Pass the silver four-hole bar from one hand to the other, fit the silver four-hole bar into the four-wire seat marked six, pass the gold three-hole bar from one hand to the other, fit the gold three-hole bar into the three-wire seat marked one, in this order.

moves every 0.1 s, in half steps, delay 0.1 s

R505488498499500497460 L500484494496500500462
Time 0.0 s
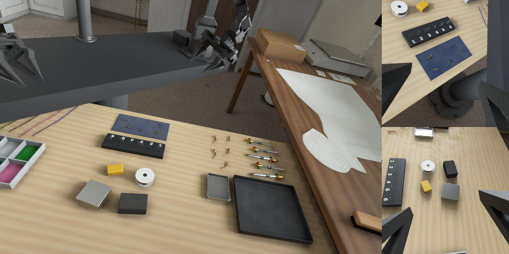C539 R431574353570568478500470405066 L523578423445575463435490576066

R509488499492492499460 L488490491496506499500
R514490503481480503462 L469502486498514495500
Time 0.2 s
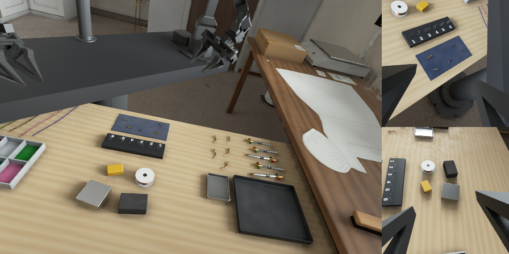C539 R431574353570568478500470405045 L523578423445575463435490576042

R521490506468464509500 L440524479499526491500
R530490512458450514500 L410544473501538487500
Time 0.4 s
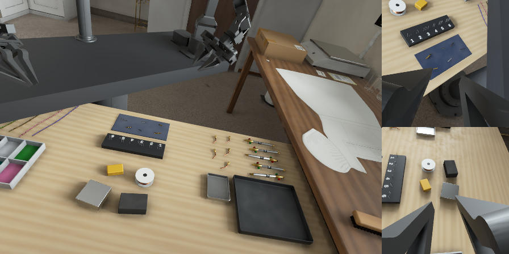C539 R431575353570569479506465407023 L522580423445576465437490577028

R535490516451440515500 L389558470501546486500
R536492518448436516500 L384566467502548484500
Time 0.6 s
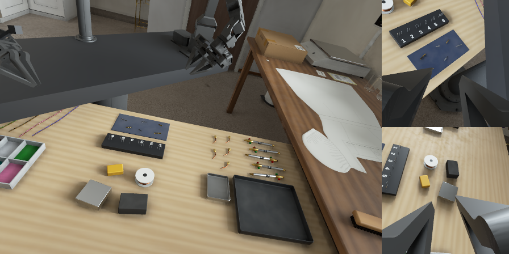C539 R433575354569570481522455413023 L515585422444578472445490583028

R534494518449434514500 L382570467500550483500
R534496518449432514500 L384576467498550482500
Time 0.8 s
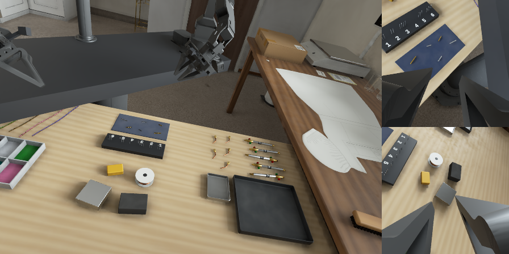C539 R434576355568571483539445426023 L506591420445581481456491589028

R534496518450432513500 L384578467495550481500
R535496520450432513500 L384576467491550479500
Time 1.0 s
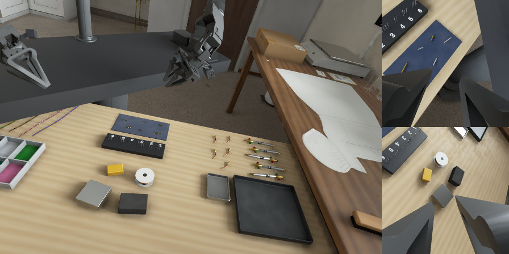C539 R436577357567573486556438444023 L497599418447584489468492594028

R535496520451432511500 L385574466487552478500
R535496520451430511500 L385576464483554476500
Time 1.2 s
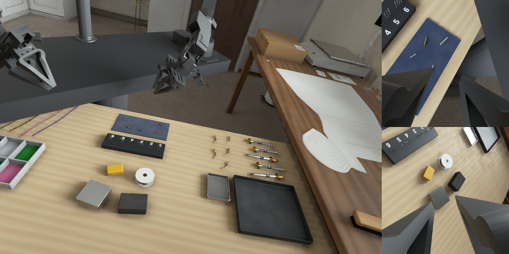C539 R438578358566574489567435465023 L488606416451587495480494598028

R535496520451430509500 L390576463480558473500
R535496520451430509500 L395576465476562469500
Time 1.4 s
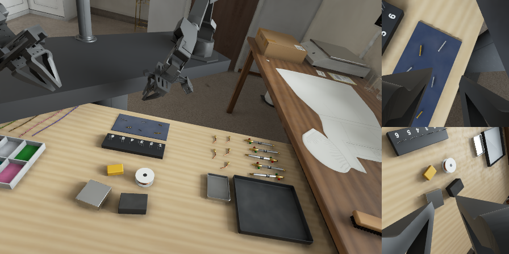C539 R440579360565576491575435489023 L480613414456590500494498600028

R531494519458436507500 L415562471476558469500
R528494515466448504500 L440542477478548474500
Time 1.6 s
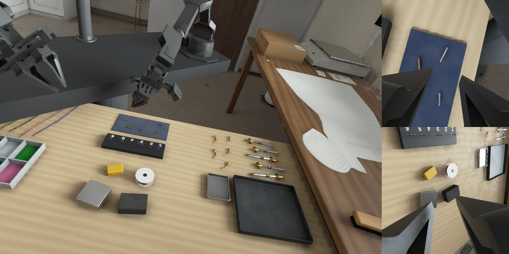C539 R441580361563577494577438512023 L472621412464593502511502599028

R523490511478464500500 L467518481482532480500
hold
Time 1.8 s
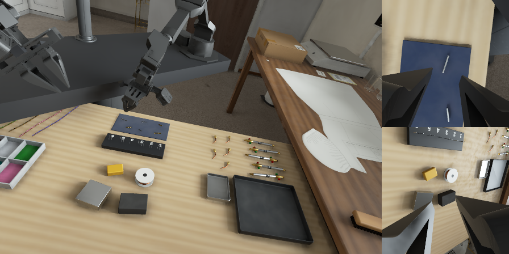C539 R443581362562578496576442529023 L468626412472596502524505597028

L494486483491508496500
hold
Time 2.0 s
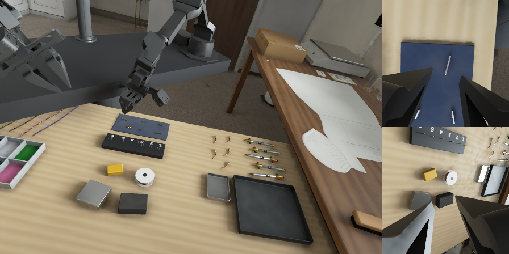C539 R443581363562579497575443534023 L468628411475597501528506596028

R513484501498498495500
R514484501493494495500 L495492485
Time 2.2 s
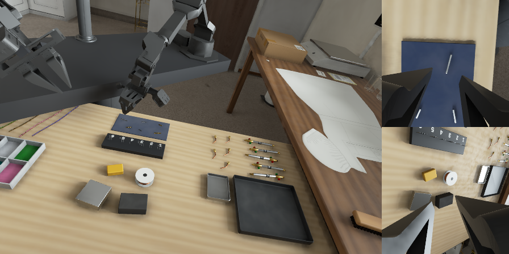C539 R443581363562579497575443534023 L468628411476597501529506596028

R516484502489486496500 L500512485496500505487
R520486504484476498500 L502530484496498505500
